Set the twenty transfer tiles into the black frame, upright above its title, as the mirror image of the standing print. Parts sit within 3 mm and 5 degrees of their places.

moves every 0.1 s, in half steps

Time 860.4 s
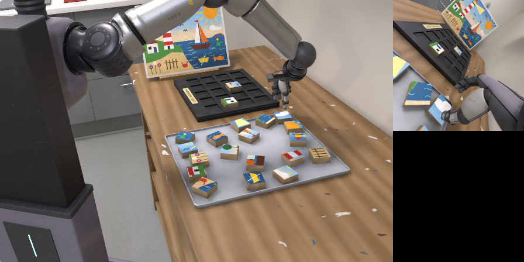C530 R557632518500600500483500599051t513507605i520571606m505571606r492534555e507541489

hold
hold
R499498498500500500500
hold
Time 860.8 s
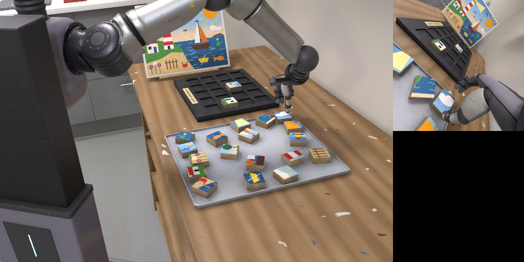C530 R558633517500600500484500599051t513507605i520571606m505571606r492534555e508543487

hold
hold
hold
hold
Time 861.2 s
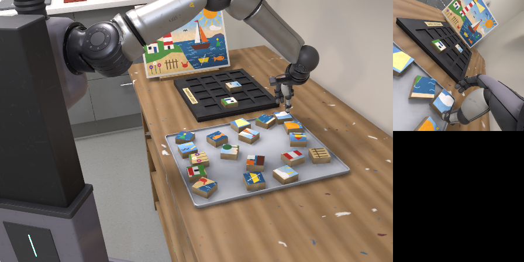C530 R558633517500600500484500599051t513507605i520571606m505571606r492534555e508543487

R497500502
hold
hold
hold
